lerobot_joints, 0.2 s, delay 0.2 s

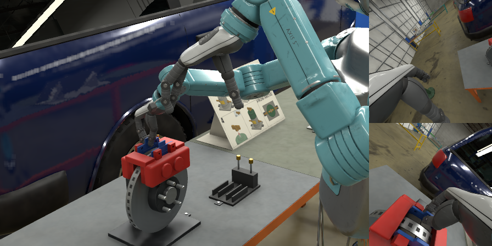R joints 67 22 -56 77 23 -98 77, 612 -212 299, 1 2 -100, 76 -65 -1, 1, tips 15 38 124, 25 52 126, 7 54 125. L joints 102 62 -47 107 83 -110 39, 420 342 608, 0 0 -100, -100 0 0, 96, tips 15 12 123, 21 -106 124, 4 -106 125. Torso joints 410. Base. Camera 377 1236 923, 8 -93 -36, -100 -7 -4
{"right_j1.pos": 66.9, "right_j2.pos": 21.6, "right_j3.pos": -55.7, "right_j4.pos": 76.7, "right_j5.pos": 23.2, "right_j6.pos": -97.8, "right_j7.pos": 77.0, "right_grip.pos": 1, "right_thumb_x.pos": 15.2, "right_thumb_y.pos": 37.5, "right_thumb_z.pos": 124.2, "right_index_x.pos": 24.8, "right_index_y.pos": 52.0, "right_index_z.pos": 125.8, "right_middle_x.pos": 6.8, "right_middle_y.pos": 54.2, "right_middle_z.pos": 125.2, "left_j1.pos": 102.2, "left_j2.pos": 62.5, "left_j3.pos": -46.6, "left_j4.pos": 107.1, "left_j5.pos": 82.7, "left_j6.pos": -110.5, "left_j7.pos": 38.5, "left_grip.pos": 100, "left_thumb_x.pos": 15.2, "left_thumb_y.pos": 12.0, "left_thumb_z.pos": 123.1, "left_index_x.pos": 21.2, "left_index_y.pos": -105.7, "left_index_z.pos": 124.2, "left_middle_x.pos": 4.1, "left_middle_y.pos": -106.2, "left_middle_z.pos": 125.3, "t1.pos": 409.9, "forward.pos": 0.0, "left.pos": 0.0, "turn_left.pos": 0.0}

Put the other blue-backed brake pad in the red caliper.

{"right_j1.pos": 66.8, "right_j2.pos": 21.6, "right_j3.pos": -55.7, "right_j4.pos": 76.8, "right_j5.pos": 23.3, "right_j6.pos": -97.9, "right_j7.pos": 77.0, "right_grip.pos": 8, "right_thumb_x.pos": 15.0, "right_thumb_y.pos": 33.5, "right_thumb_z.pos": 124.5, "right_index_x.pos": 25.1, "right_index_y.pos": 56.0, "right_index_z.pos": 126.1, "right_middle_x.pos": 7.0, "right_middle_y.pos": 58.0, "right_middle_z.pos": 125.4, "left_j1.pos": 102.2, "left_j2.pos": 62.5, "left_j3.pos": -46.6, "left_j4.pos": 107.1, "left_j5.pos": 82.7, "left_j6.pos": -110.5, "left_j7.pos": 38.5, "left_grip.pos": 100, "left_thumb_x.pos": 15.2, "left_thumb_y.pos": 12.0, "left_thumb_z.pos": 123.1, "left_index_x.pos": 21.2, "left_index_y.pos": -105.7, "left_index_z.pos": 124.2, "left_middle_x.pos": 4.1, "left_middle_y.pos": -106.2, "left_middle_z.pos": 125.3, "t1.pos": 409.8, "forward.pos": 0.0, "left.pos": 0.0, "turn_left.pos": 0.0}
